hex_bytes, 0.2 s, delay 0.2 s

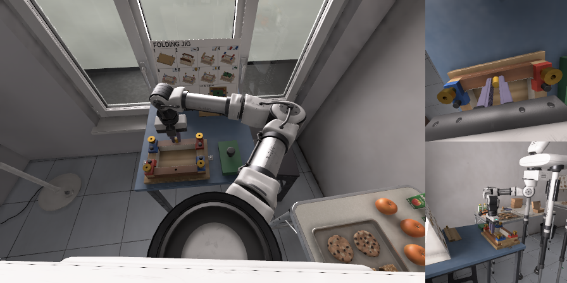R -153 560 406, 0 100 0, 100 0 9, 14. Base. Head 1 55. Camera 633, 0 82 58, 100 0 0

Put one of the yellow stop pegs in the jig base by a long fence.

7FF80081B800800800FED800800800800800
